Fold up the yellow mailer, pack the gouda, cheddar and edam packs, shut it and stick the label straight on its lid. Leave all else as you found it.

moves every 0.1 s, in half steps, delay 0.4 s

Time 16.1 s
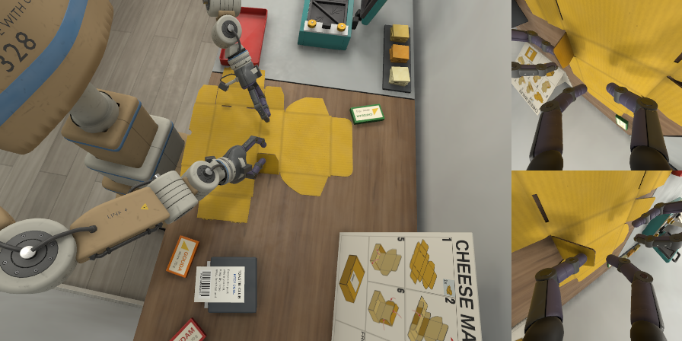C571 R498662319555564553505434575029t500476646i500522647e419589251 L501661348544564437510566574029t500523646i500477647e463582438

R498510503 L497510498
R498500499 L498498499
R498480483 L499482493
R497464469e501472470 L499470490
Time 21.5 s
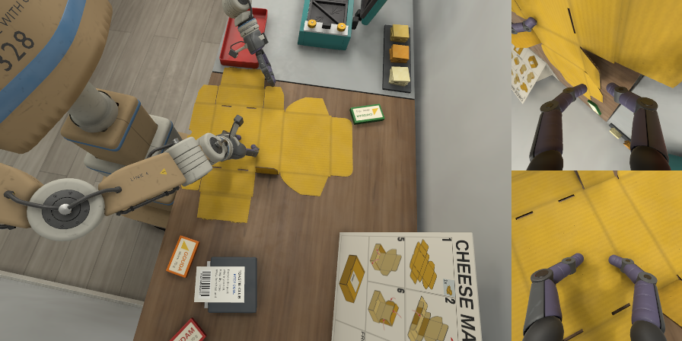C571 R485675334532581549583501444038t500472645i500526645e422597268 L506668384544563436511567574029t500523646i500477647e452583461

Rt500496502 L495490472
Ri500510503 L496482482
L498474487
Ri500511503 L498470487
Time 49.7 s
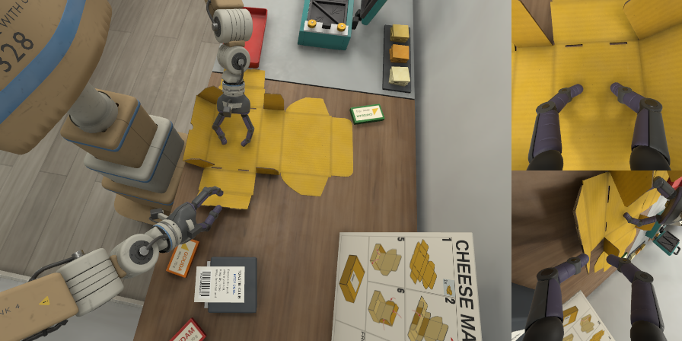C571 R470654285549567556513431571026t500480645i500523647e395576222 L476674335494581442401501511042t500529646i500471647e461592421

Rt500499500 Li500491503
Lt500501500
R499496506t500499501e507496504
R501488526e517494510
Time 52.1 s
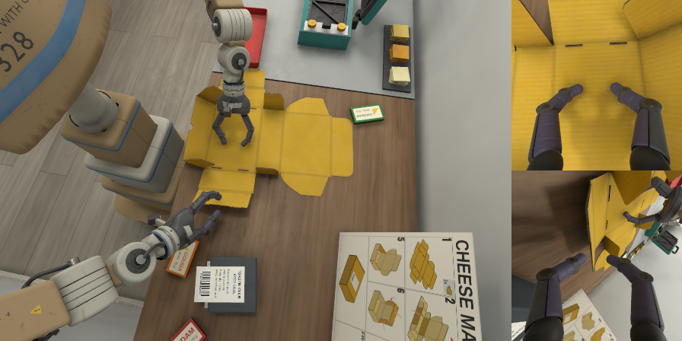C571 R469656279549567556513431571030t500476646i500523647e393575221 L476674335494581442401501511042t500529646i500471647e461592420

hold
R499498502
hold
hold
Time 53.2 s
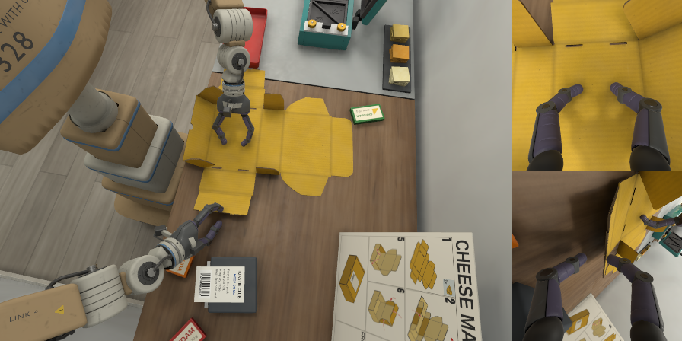C571 R469666276549567556513431571030t500476646i500523647e394582223 L476674335494581442401501511042t500529646i500471647e461592420

R503496557t500497500i500504500
R503486552497500496500e521498512 Li500493502
R503474552497500494500t500496500i500504500
R504472550492502493500
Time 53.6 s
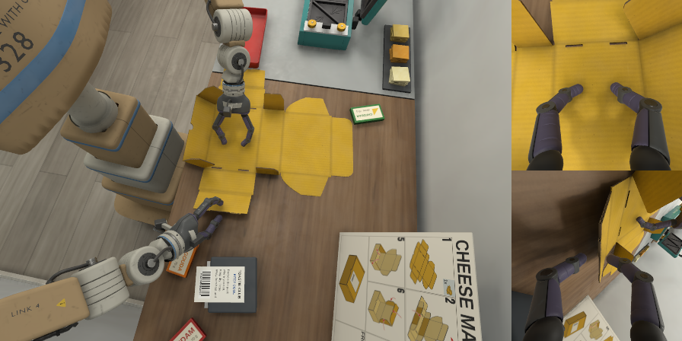C571 R469665282549567556513431571031t500476646i500523647e395582224 L477674335494581442401501511042t500529646i500471647e461592420

R504482550490502494500i500502500
R504494555487500495500t500499499
R503502559486496497500i500501500
R502498554486490501500
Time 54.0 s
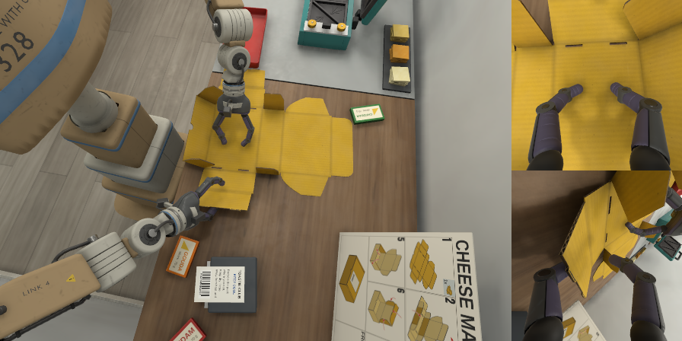C571 R470663293550566555511431572039t500472646i500527647e399583226 L477674335494581442401500511042t500529646i500471646e461592420

R502488545486484504500t500502500
R503484539488482505500t500503500
R503486536489482508500t500504500
R503488536488482509500
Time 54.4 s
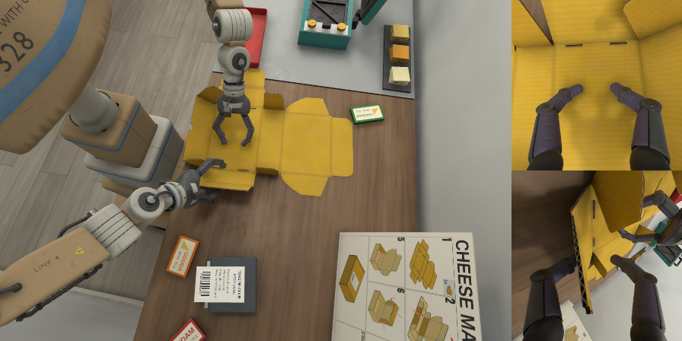C571 R470661304553569549509438578045t500468646i500529647e405584231 L477674335494581442401500511042t500529646i500471646e461592420

R503490536488484509500t500504500e544470541 Li500494503
R503494536490488506500
R500496532491492504500t500505499
R500498521t500506499
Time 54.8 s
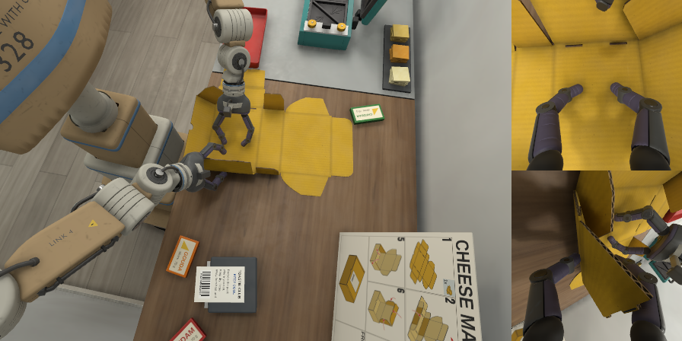C571 R471659312545575548501446584045t500468646i500529647e413580237 L476674335494581442401500511042t500529646i500471646e461592420

R501498507t500507499 Lt500499500
R496498486506502497500t500505499i500498500
R495498468511508492500t500507498i500492498
R493504450514514492500i500490498
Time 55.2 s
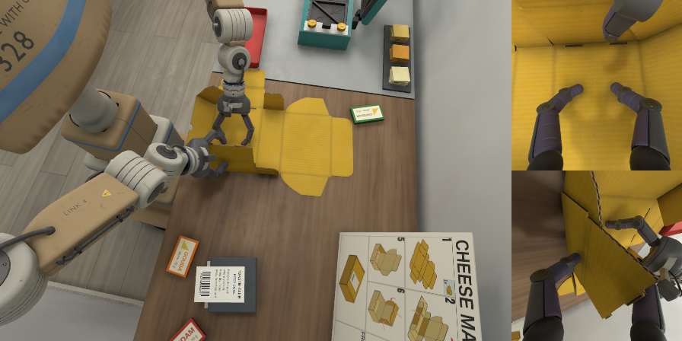C571 R471659319537581545496453588046t500467647i500530647e420576245 L477674335494581442401500511042t500530646i500471647e461592420

R494512446513516493500t500506499
R493524443513516493500i500496499 Li500493502
R492526445512512495500t500505499i500498500
R492502436506502497500t500507499i500495500
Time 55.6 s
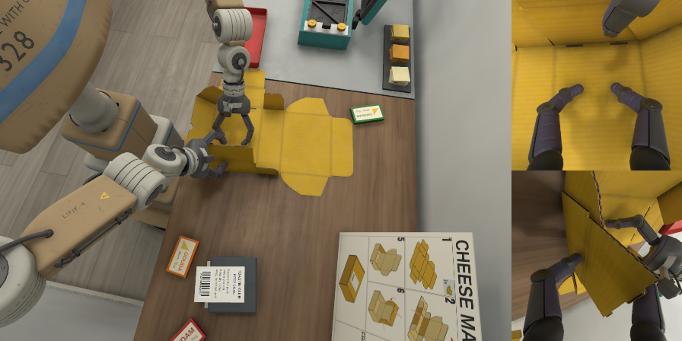C571 R471658317540579547497450587042t500469646i500528646e418577242 L477674335494581442401501511042t500530646i500471647e461592421

R493470427501490498500t500506499i500492499e464460457 Lt500499501
R491448431495482502500t500506499i500491498
R493448450495484502500t500498501i500502501
R497470477t500502500i500498500
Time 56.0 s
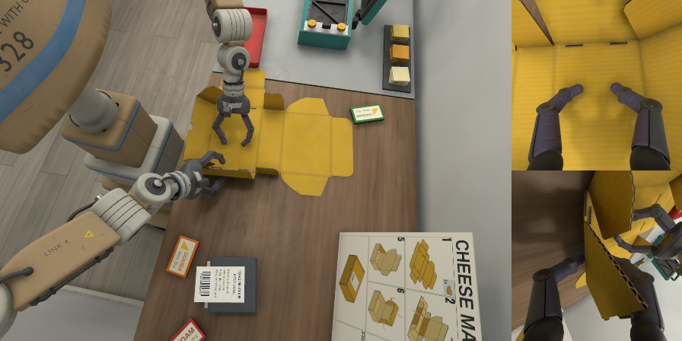C571 R470662306548573549504443582030t500474645i500521645e408582233 L477674335494581442401501511042t500529646i500471646e461592421

R499490497499496502500t500499502i500506503 Lt500499501
R499498502i500505502
hold
L499498502500500500500
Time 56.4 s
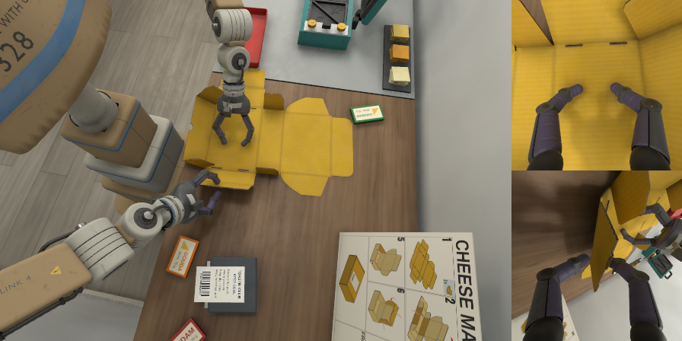C571 R469654292543574551496444583017t500480644i500514644e402573225 L477674335494581442401501511042t500529646i500471646e461592420

Li500494503
R499496502
Lt500501499i500497501
hold
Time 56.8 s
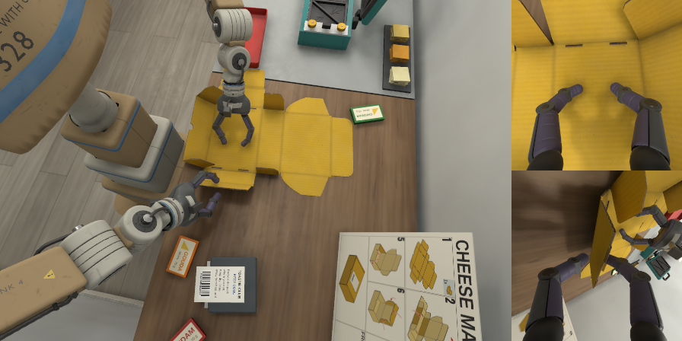C571 R468653292542575552495445583024t500479646i500519646e402572225 L476674335494581442401500511042t500529646i500471646e461592420

Rt500501500i500499500 L496502503i500499500
R510470490493494501500 L495512504i500500499
R528434475483488502500 L492526507504502500500i500501499
R559436489476492502500 L490530510i500501500
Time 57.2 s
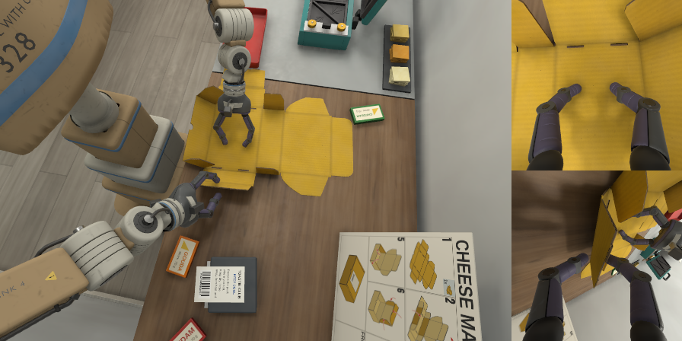C571 R469653292542575552495445583024t500479646i500520647e402572225 L477674334494581442401500511044t500529647i500468648e461592421

R590468519471502502500 Lt500497500i500506500
R604498547470510499500 Lt500488497i500521495
R602516564470512499500e600490625 Lt500477493i500537488
R585530569471512498500 Lt500470488i500546480
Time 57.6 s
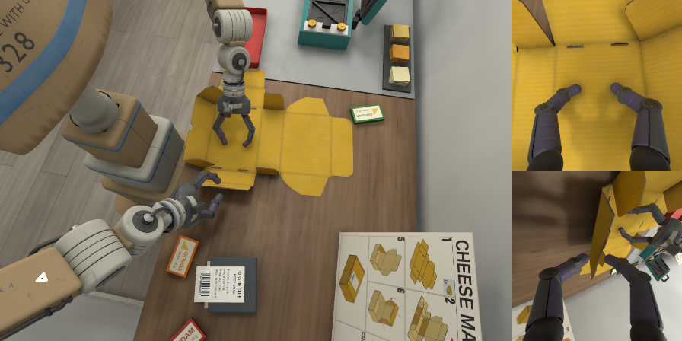C571 R471646289540577549492449586023t500480646i500519647e403566225 L477674334495581441401501511045t500529645i500467646e461592421

R568536566474512497500 Lt500505503i500489504
R551548561479510497500 Lt500519508i500473511
R540556552483508497500 Lt500524509
R523560536488506498500 Lt500525508i500480506
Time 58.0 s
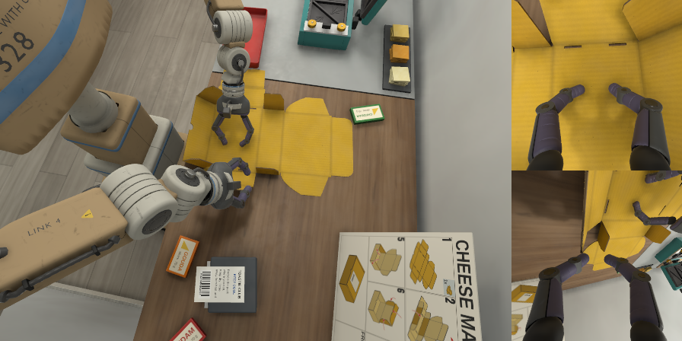C571 R491645296540586532496467594022t500480646i500519647e422561244 L475675334492581442401499512023t500523643i500483642e461592420

R509560517 Lt500525507i500480505
R500544504 Lt500526506i500479505
Lt500528505i500479504
R497502498 Lt500530505i500480504
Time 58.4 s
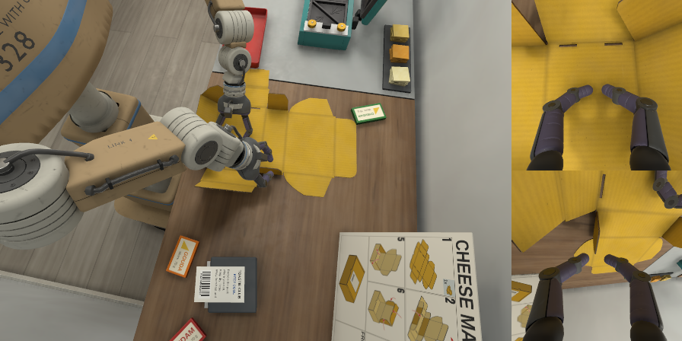C571 R503655308542589516502482598022t500480646i500519647e432567269 L477675335493581442401500511015t500517642i500485642e461592420

Lt500529504i500480504
Lt500527503i500481503
hold
Li500483503
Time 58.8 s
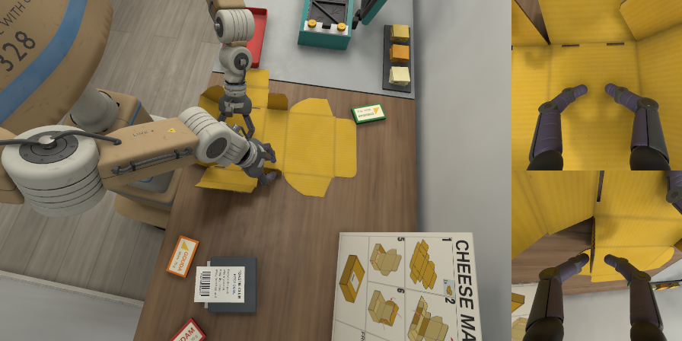C571 R505664310543589513503484599022t500480646i500519647e432574276 L477675335494581442401500511029t500522644i500477645e461592420

R497498498 Lt500518502
Lt500516502
R497496498 Lt500515502i500483503
Lt500514502
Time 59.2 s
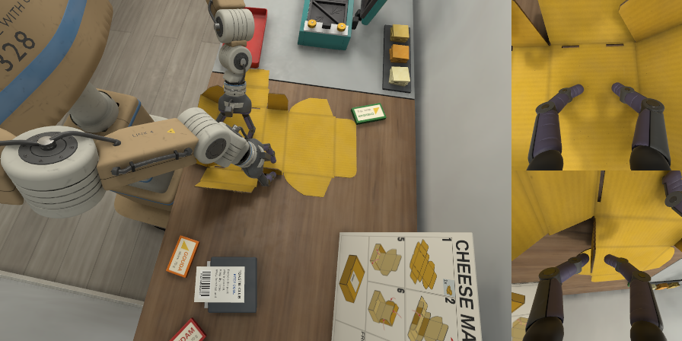C571 R505664310543589513503484599022t500480646i500519647e432574276 L477674335493581442401500511044t500532646i500472646e461592420

Lt500513503
R501498498t500505500i500495500 Lt500512503
R509498496 Lt500511503
R515498497500502500500t500506500i500495500 Lt500511502i500483503
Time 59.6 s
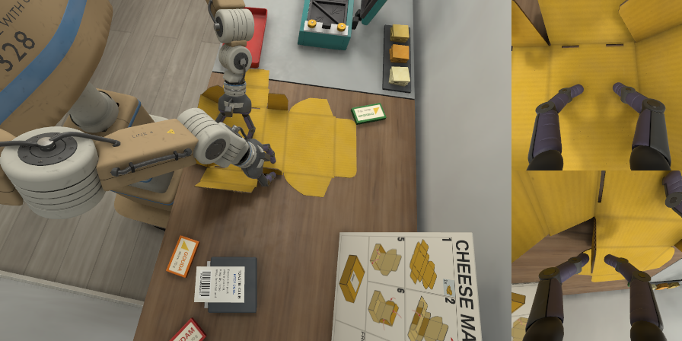C571 R504664310543589513503484599022t500480646i500519647e432574276 L477674335493581442401500511045t500533646i500472646e461592420

R511498497t500505500i500495500 Lt500510502
Rt500506500i500495500 Lt500509502i500484503
Rt500506500i500495500
Rt500506500i500495500 Lt500508501
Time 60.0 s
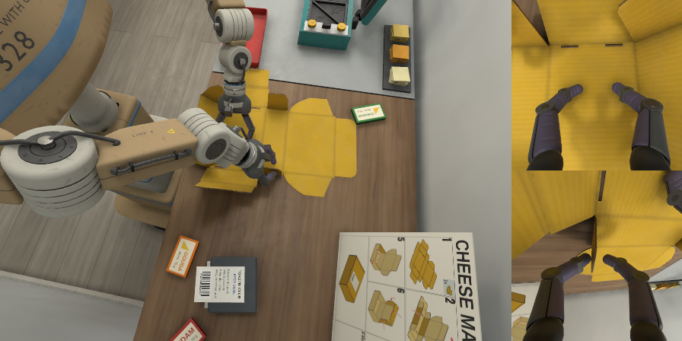C571 R505664309543589513503484599016t500484646i500516647e432575277 L477674335493581442401500511044t500532647i500471646e461592421

Rt500505500i500495500 Lt500508501
R496498500t500502499i500497499 Lt500507501i500485503
R491494500t500505497i500491496 Lt500506502
R484488500t500509495i500485493
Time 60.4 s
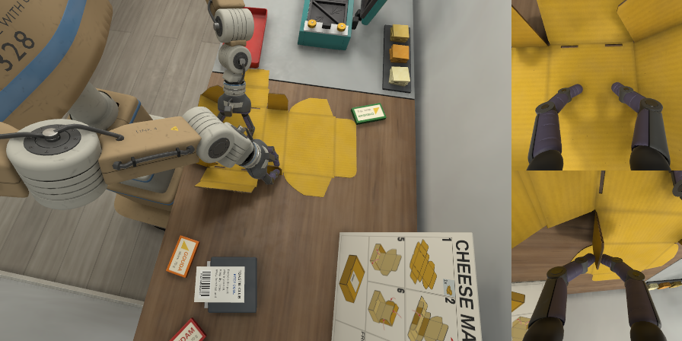C571 R507664309543589512504484599003t500491646i500511647e432575279 L477674335493581442401500511044t500531647i500470646e461592421

R478484502t500511494i500484492 Lt500505502
R471482502t500512494i500484492
R464482503 Lt500504501i500486503
R457484503 Li500486504
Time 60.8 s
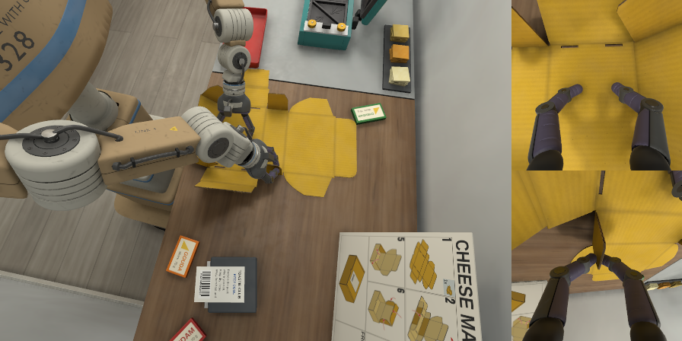C571 R506664309544589512504485599000t500493647i500509647e432575278 L477674335494581441401500511044t500531646i500470646e461592421

R453488506t500511495e496482470
R451494505e496486475 Lt500503501i500486504
R450500504
R450506504 Lt500502501i500486503
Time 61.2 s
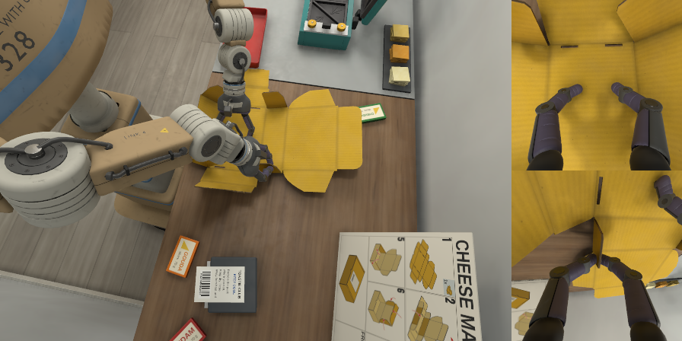C571 R501661310544589512504485599000t500493646i500508647e432572272 L477674335493581441401500511044t500531646i500470646e461592421

R453512506
R456518505 Lt500501501i500487503
R461522503
R464524503
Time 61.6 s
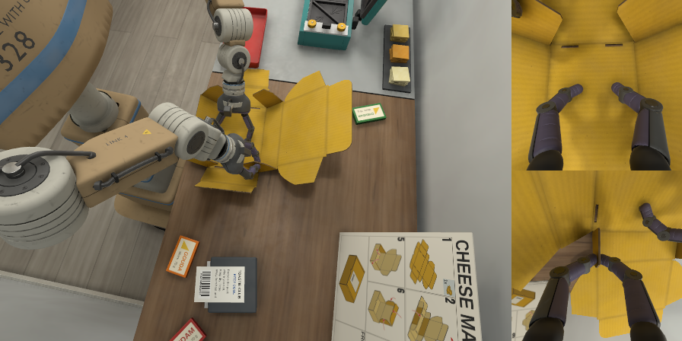C571 R493659311544589512504485599000t500494646i500508647e431569265 L477674335494581441401501511044t500531646i500471647e461592421

R471524502 Lt500501501i500488503
R478522502 L492516509504502500500t500504500i500485502
R488516500 L499476522502502501500
R497510498 L508434539496502503500i500486502
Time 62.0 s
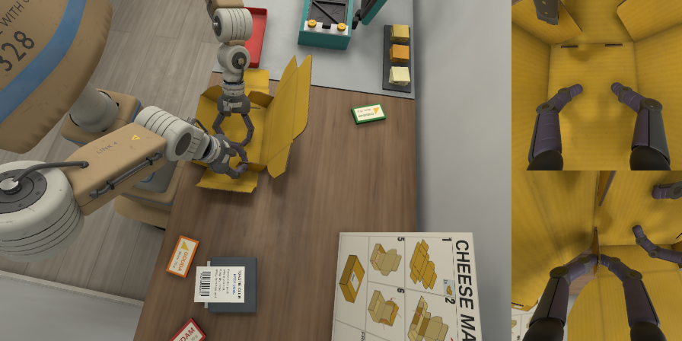C571 R484662312544589512504484599000t500494646i500508647e430571262 L477674335494581441401501511044t500530646i500470647e461592421

R498506499 L510406552487502502500t500499500i500499500e511450578
R498506499 L506408567486502501500i500509498
L504420578486500501500i500511498
L507434586483500502500t500506499i500502498
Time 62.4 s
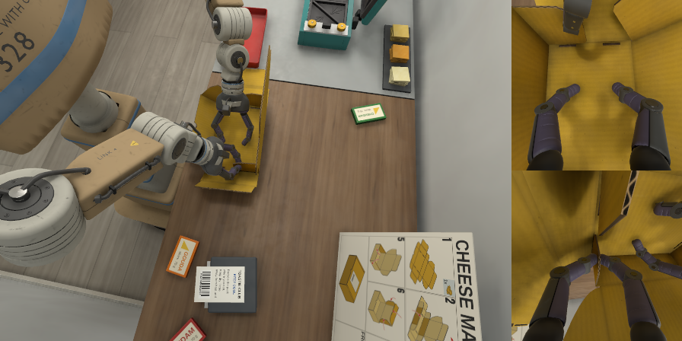C571 R480666312544589513504484599000t500495645i500508647e429574262 L476673337494581442401500511055t500533646i500461649e461591424

L507458593477502503500t500506500
L506482595476502502500
L504508592474502501500
L504532578475502500500t500508500i500492500
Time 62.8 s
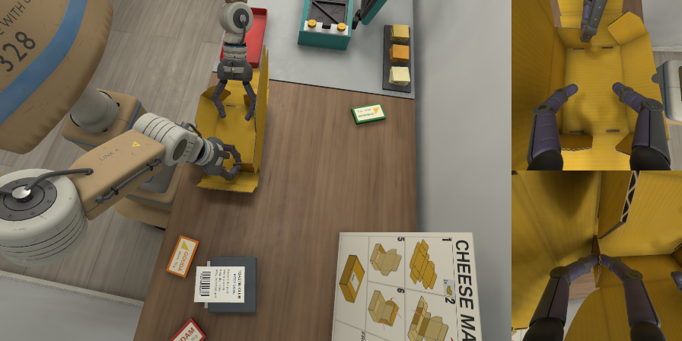C571 R481667312544589513504484599000t500495645i500509646e429574261 L479655350493576435401500511051t500532646i500464648e461582442

L503556568479502497500t500519500i500481500
L503576552482500495500t500518500i500481500
L500596532487500490500
L498592512494500490500
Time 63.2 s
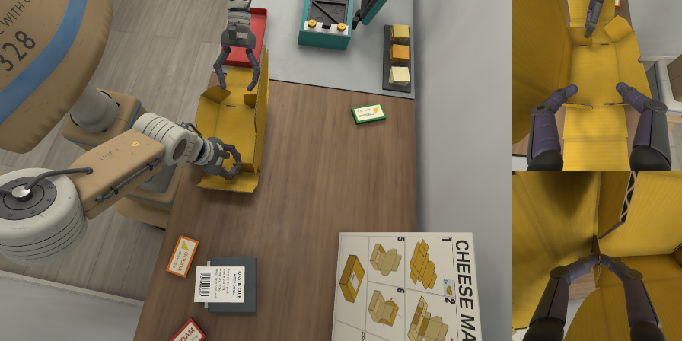C571 R481667312544589512504484599000t500495645i500509646e429574261 L480651369492564424401501511059t500538646i500462647e452581461

L498556503499500493500
L498516499
Rt500509496i500482491 L498498499501498498500
hold
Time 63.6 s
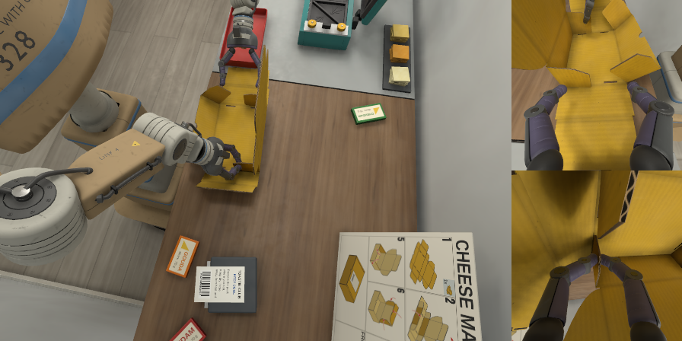C571 R481667312544589512504484599000t500495645i500509646e429574261 L481666380493553416401506512097t500557647i500444647e447590462

hold
Lt500502500i500499500
Lt500510498i500490499
Lt500524493i500474494
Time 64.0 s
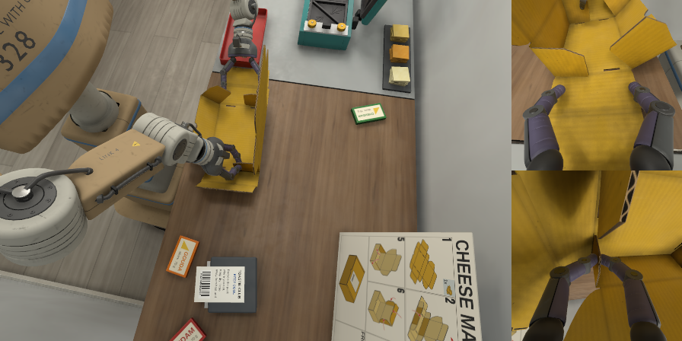C571 R481667312544589513504484599000t500495645i500509646e429574261 L481673381495553415401509512099t500558646i500442647e446595460

L497498498t500534486i500464486
Lt500531483i500467483
hold
Lt500508493
